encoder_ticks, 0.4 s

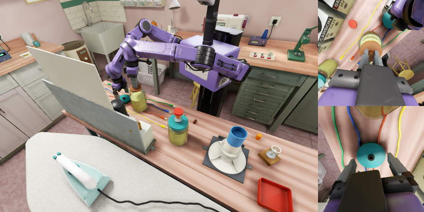R joints 131 18 25 79 -14 -74 -80, 589 -226 891, 0 0 -100, 84 55 0, 94. L joints 122 -6 71 54 -19 -106 52, 539 -86 1038, 7 -5 -100, -60 -80 0, 17. Torso joints 656. Camera 798 569 1508, -38 -62 -69, -81 59 -8
3538,2257,2333,2944,1886,1209,1132,94,3439,1976,2850,2664,1831,842,2643,17,656

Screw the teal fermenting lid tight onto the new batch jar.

3536,2257,2331,2948,1882,1217,1132,94,3437,1980,2848,2676,1823,854,2643,12,656
